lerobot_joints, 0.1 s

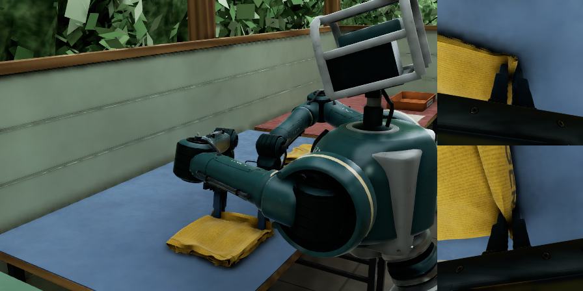R joints 101 39 -104 131 -88 69 90, 317 -77 805, 0 18 -98, 0 -98 -18, 8. L joints 95 -8 -99 66 96 -92 -106, 458 -78 805, 0 16 -99, 1 -99 -16, 8. Torso joints 246. Base. Camera -241 963 1354, 53 -80 -27, -83 -55 -2
{"right_j1.pos": 101.0, "right_j2.pos": 39.1, "right_j3.pos": -103.8, "right_j4.pos": 130.5, "right_j5.pos": -87.8, "right_j6.pos": 68.9, "right_j7.pos": 90.1, "right_grip.pos": 7, "left_j1.pos": 94.8, "left_j2.pos": -7.9, "left_j3.pos": -99.3, "left_j4.pos": 66.2, "left_j5.pos": 95.8, "left_j6.pos": -92.0, "left_j7.pos": -106.2, "left_grip.pos": 7, "t1.pos": 246.1, "forward.pos": 0.0, "left.pos": 0.0, "turn_left.pos": 0.0}

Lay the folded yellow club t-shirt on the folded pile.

{"right_j1.pos": 101.2, "right_j2.pos": 39.2, "right_j3.pos": -103.6, "right_j4.pos": 130.5, "right_j5.pos": -87.4, "right_j6.pos": 69.1, "right_j7.pos": 90.0, "right_grip.pos": 6, "left_j1.pos": 94.9, "left_j2.pos": -7.7, "left_j3.pos": -99.2, "left_j4.pos": 66.1, "left_j5.pos": 95.9, "left_j6.pos": -92.1, "left_j7.pos": -106.3, "left_grip.pos": 4, "t1.pos": 245.9, "forward.pos": 0.0, "left.pos": -0.1, "turn_left.pos": 0.0}
